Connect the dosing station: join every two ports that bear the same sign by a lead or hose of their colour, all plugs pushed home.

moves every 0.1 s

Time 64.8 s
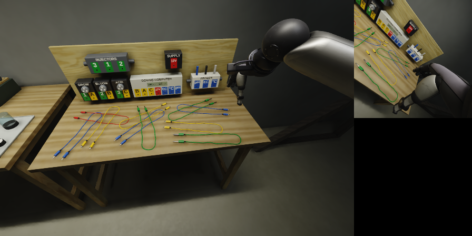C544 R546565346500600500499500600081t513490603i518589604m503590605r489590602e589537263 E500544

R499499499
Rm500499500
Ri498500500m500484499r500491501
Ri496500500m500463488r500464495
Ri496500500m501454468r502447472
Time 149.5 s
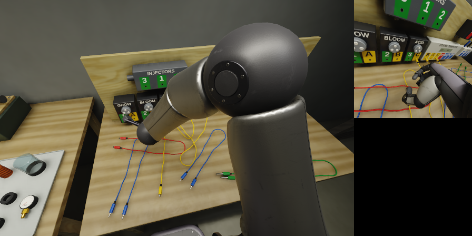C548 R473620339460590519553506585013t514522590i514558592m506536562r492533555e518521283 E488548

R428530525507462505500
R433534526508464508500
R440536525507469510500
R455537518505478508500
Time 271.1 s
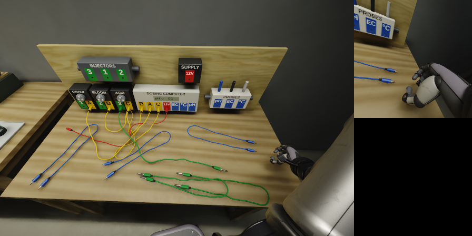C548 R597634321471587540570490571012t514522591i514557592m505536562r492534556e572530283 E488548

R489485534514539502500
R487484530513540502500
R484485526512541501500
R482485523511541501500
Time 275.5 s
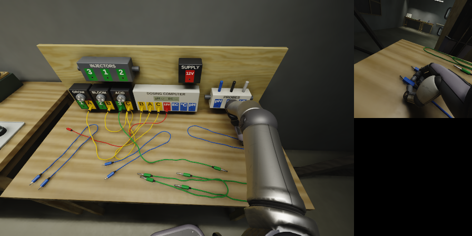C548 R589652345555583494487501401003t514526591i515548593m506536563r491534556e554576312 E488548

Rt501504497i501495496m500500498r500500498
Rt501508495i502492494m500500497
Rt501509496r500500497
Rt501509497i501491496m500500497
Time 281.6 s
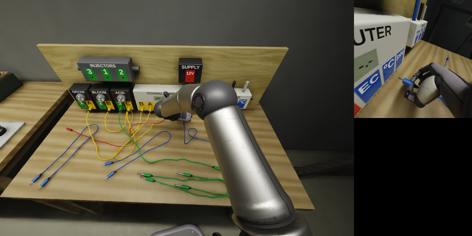C548 R509638375497585552600507494002t514528591i515547592m506538552r491537547e519551307 E488548

R500500515
R500500507
hold
hold
hold
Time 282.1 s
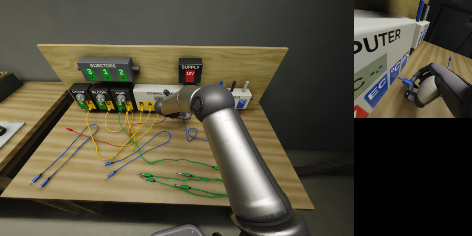C548 R509638379498585553599507493002t514528591i515547592m506538552r491537547e519555308 E488548

R500499501500499499500
R500499503500498499500
R500499505
R500499506
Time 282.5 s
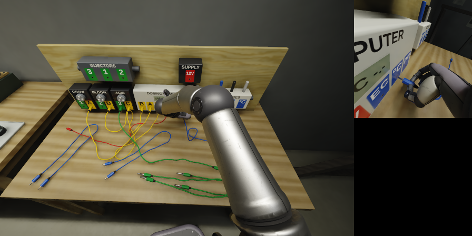C548 R509638380497585553600506495002t514528591i515547592m506538552r491537547e519555308 E488548

R500499506
R499499504
R499499502
hold
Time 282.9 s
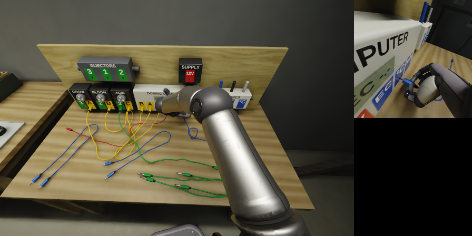C548 R509638381497585553600506495002t514528591i515547592m506538552r491537547e519557308 E488548

hold
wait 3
R499499502
R499499505
R498499507
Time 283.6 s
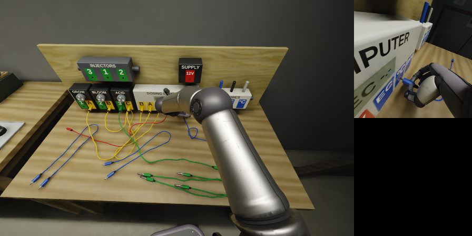C548 R509638382497585553600506495002t514528591i515547592m506538552r491537547e519557309 E488548

R497499509
R496499509
R496499510
R497498512
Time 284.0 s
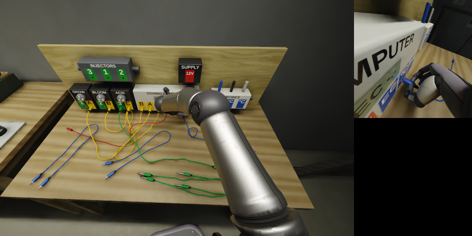C548 R508638384498585552600506494002t514529590i515547593m506538552r491537547e518560310 E488548

R498498513t505521487i506478480
R499498510
R499499509t505522485i505478482
R498500509
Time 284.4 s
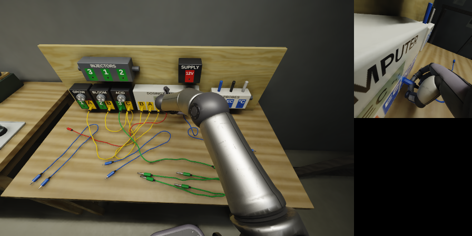C548 R508638386498585552600506494001t513529590i515547592m506538552r491537547e518561311 E488548

R497501509
R497501508
hold
hold
R498500505
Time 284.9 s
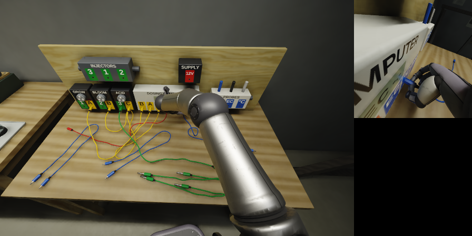C548 R508638386498585553600506494001t512530590i515548593m506538552r491537547e518562311 E488548

R498500502t504516490i504482487
R499500500t501506497i501493496
R499499498t500499500i500501500
R500499497t500498500i500502500
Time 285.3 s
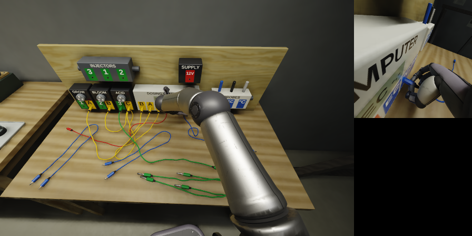C548 R508638385497585553600507495003t511529590i515550593m506538552r491537547e519560309 E488548

R500498497t500496500i500503500
R500490493t500496500i500503500
R499482486t501496500i499505499m500499503r500499502
R498477472502500500500t502495501i499506499m500499505r500499504
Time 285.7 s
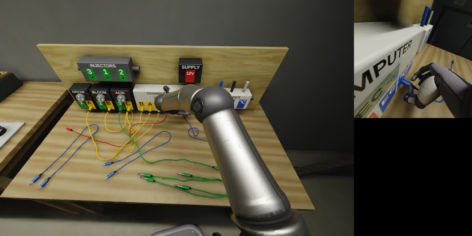C548 R508635382497585553600506495009t512524590i515554592m506538554r491536548e520556308 E488548

R498477459504500500500t502497501r500499504e499456482
R498479444506501500500m500500505r500499505e495450475
R498479436507501499500m500500505r500499504
R498482437506501499500r500499504
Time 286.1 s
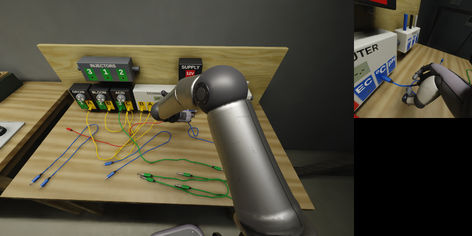C548 R508627364498581559600507495013t514522590i514558592m506537561r491535553e519541301 E488548

R498485446505501499500m500499502
R499491465503501500500
R499495482
Rm499500501
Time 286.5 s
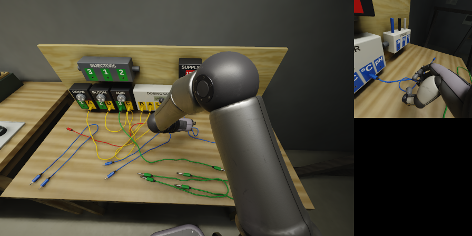C548 R508624353498578562600507495013t514522590i514558592m506536562r492534555e517532295 E488548

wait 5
R499500500
hold
hold
hold
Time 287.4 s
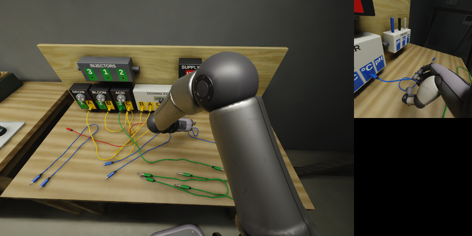C548 R507625353498579562600507494013t514522590i514558592m505536563r492534555e517532294 E488548

B500501500
B503510500
B506524500
B510538501
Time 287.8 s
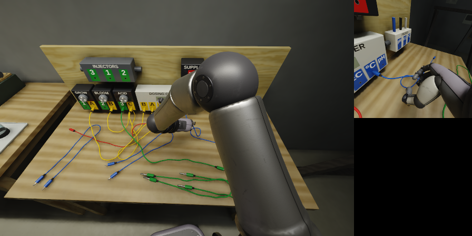C548 R506625353498579562600507494013t514522590i514558592m505536563r492534555e517532294 E488548

B511544501
B511540501
B507526500
hold
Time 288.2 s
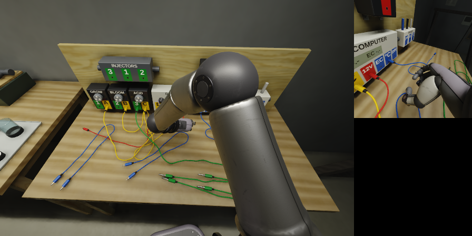C548 R508625353499579562600506494013t514522591i514558592m505536563r492534555e520532294 E488548

hold
hold
hold
hold
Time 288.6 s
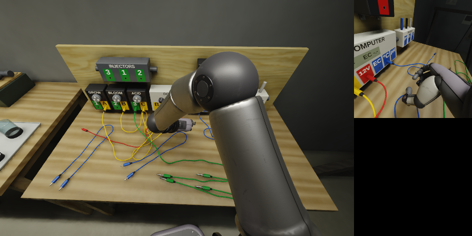C548 R507624353498579562600507494013t514522591i514558592m505536563r492534555e516532295 E488548

hold
hold
hold
R512497496502508499500
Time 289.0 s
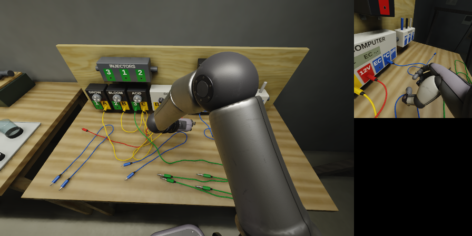C548 R507624353498579562600507494013t514522591i514558592m505536563r492534555e517532294 E488548

R526494493505517499500
R543492490507528498500
R553491489508535497500
R560492488507539495500
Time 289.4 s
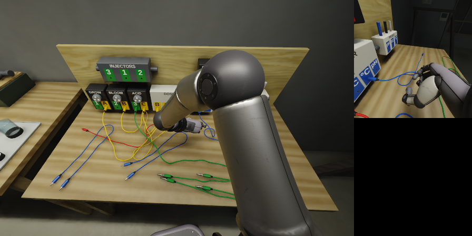C548 R522622351520574565593506464013t514522591i514558592m505536563r492534555e519532295 E488548

R562494488505541495500
R564497488503541496500
R565500488501541497500
R566503489499541499500
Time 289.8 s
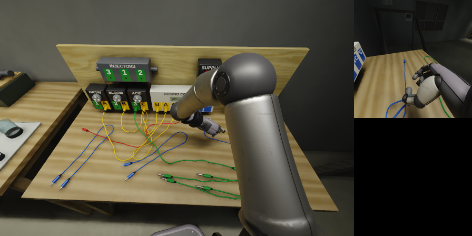C548 R545621346552570549566504425013t514522591i514558592m505536563r492534555e526535299 E488548

R566505489498542500500
R566508490497542503500
R566511490496541505500e544526515
R567514490496540507500
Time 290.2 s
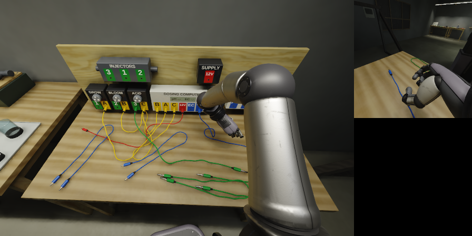C548 R568624342565574517523502403013t514522591i514558592m505536563r492534555e540542305 E488548

R566517489497539509500
R565520489499537511500
R561524490500534511500
R549529491501524508500
